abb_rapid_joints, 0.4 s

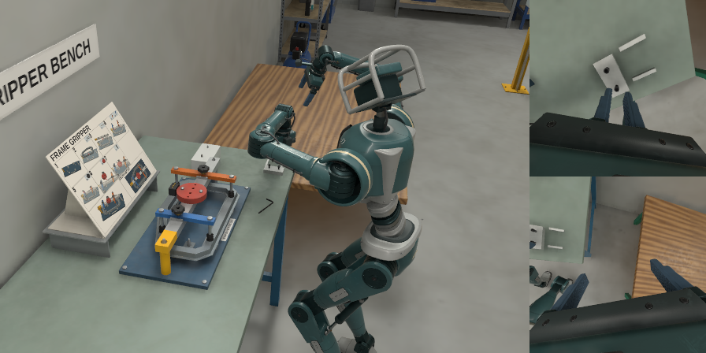R joints 129 66 -103 105 -86 91 -4, 477 -340 255, 40 -4 -92, 61 -73 30, 110. L joints 93 -2 -92 78 -87 89 60, 436 -90 62, 1 1 -100, -34 -94 -1, 21. Torso joints 335. Base. Camera -434 1545 1086, 43 -74 -51, -85 -52 5
T_ROB_R: MoveAbsJ [128.8,65.7,-103.1,104.9,-85.6,90.6,-4.2], vmax, fine, tool0;
T_ROB_R: g_MoveTo 110.0;
T_ROB_L: MoveAbsJ [93.4,-1.8,-92.4,77.6,-86.7,88.7,59.6], vmax, fine, tool0;
T_ROB_L: g_MoveTo 21.0;
Set_torso [335.0];
Set_base [0.0,0.0,0.0];

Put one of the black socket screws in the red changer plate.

T_ROB_L: MoveAbsJ [91.7,-1.8,-93.7,77.2,-88.1,87.1,59.8], vmax, fine, tool0;
Set_base [0.1,0.0,0.0];
